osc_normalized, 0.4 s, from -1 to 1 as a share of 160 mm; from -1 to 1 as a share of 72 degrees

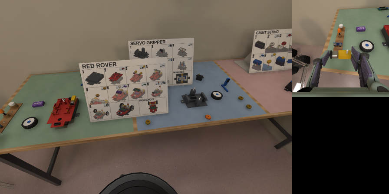R 588 641 105, 77 16 -62, 13 -99 -9, 63. Base. Head -8 45. Camera 237 -11 573, 70 -10 -71, -14 -99 0

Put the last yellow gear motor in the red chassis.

[-0.018, 0.011, 0.151, 0.153, 0.292, 0.101, 0.15, 0.000, 0.000, 0.000, 0.000, 0.000]
